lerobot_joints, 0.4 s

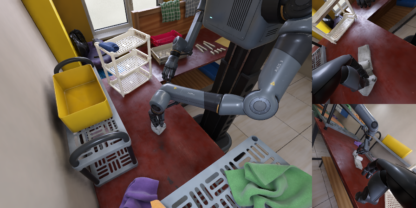R joints -55 47 -23 117 -35 6 45, 227 -219 102, 21 14 -97, 80 54 25, 52, tips 17 13 123, 27 81 125, 6 81 124, -16 81 121. L joints 27 24 -61 87 46 -66 -34, 444 32 49, -1 34 -94, 0 94 34, 0, tips 17 -37 124, 24 -52 125, 6 -49 126, -13 -47 121. Torso joints 801. Base. Camera 666 444 743, -29 -59 -75, -88 47 -3
{"right_j1.pos": -55.2, "right_j2.pos": 47.1, "right_j3.pos": -23.1, "right_j4.pos": 117.3, "right_j5.pos": -35.1, "right_j6.pos": 6.0, "right_j7.pos": 45.3, "right_grip.pos": 54, "right_thumb_x.pos": 16.8, "right_thumb_y.pos": 12.5, "right_thumb_z.pos": 123.5, "right_index_x.pos": 26.7, "right_index_y.pos": 81.3, "right_index_z.pos": 124.6, "right_middle_x.pos": 5.6, "right_middle_y.pos": 81.4, "right_middle_z.pos": 124.3, "right_ring_x.pos": -15.6, "right_ring_y.pos": 81.1, "right_ring_z.pos": 121.4, "left_j1.pos": 27.4, "left_j2.pos": 24.3, "left_j3.pos": -60.6, "left_j4.pos": 87.2, "left_j5.pos": 46.0, "left_j6.pos": -66.2, "left_j7.pos": -33.8, "left_grip.pos": 0, "left_thumb_x.pos": 17.1, "left_thumb_y.pos": -37.2, "left_thumb_z.pos": 124.0, "left_index_x.pos": 23.9, "left_index_y.pos": -52.4, "left_index_z.pos": 125.4, "left_middle_x.pos": 5.6, "left_middle_y.pos": -49.4, "left_middle_z.pos": 125.9, "left_ring_x.pos": -12.6, "left_ring_y.pos": -47.5, "left_ring_z.pos": 121.2, "t1.pos": 801.1, "forward.pos": 0.0, "left.pos": 0.0, "turn_left.pos": 0.0}

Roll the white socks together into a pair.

{"right_j1.pos": -55.3, "right_j2.pos": 47.0, "right_j3.pos": -23.2, "right_j4.pos": 117.3, "right_j5.pos": -35.1, "right_j6.pos": 6.0, "right_j7.pos": 45.3, "right_grip.pos": 55, "right_thumb_x.pos": 16.9, "right_thumb_y.pos": 12.6, "right_thumb_z.pos": 123.5, "right_index_x.pos": 27.2, "right_index_y.pos": 81.6, "right_index_z.pos": 124.1, "right_middle_x.pos": 5.6, "right_middle_y.pos": 80.5, "right_middle_z.pos": 124.3, "right_ring_x.pos": -16.0, "right_ring_y.pos": 81.2, "right_ring_z.pos": 121.4, "left_j1.pos": 33.4, "left_j2.pos": 17.6, "left_j3.pos": -67.1, "left_j4.pos": 79.4, "left_j5.pos": 43.1, "left_j6.pos": -71.3, "left_j7.pos": -35.1, "left_grip.pos": 0, "left_thumb_x.pos": 19.0, "left_thumb_y.pos": -57.3, "left_thumb_z.pos": 116.5, "left_index_x.pos": 22.9, "left_index_y.pos": -40.5, "left_index_z.pos": 120.4, "left_middle_x.pos": 5.6, "left_middle_y.pos": -42.7, "left_middle_z.pos": 122.7, "left_ring_x.pos": -13.0, "left_ring_y.pos": -47.4, "left_ring_z.pos": 121.2, "t1.pos": 801.1, "forward.pos": 0.0, "left.pos": 0.0, "turn_left.pos": 0.0}
